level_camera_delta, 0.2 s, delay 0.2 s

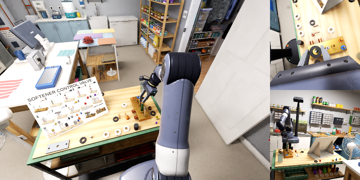R 53 572 533, -44 88 -15, -31 0 95, 40. Base. Camera 759, 0 68 73, 100 0 0

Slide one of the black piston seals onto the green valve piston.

R499532499500500500490 B500500500
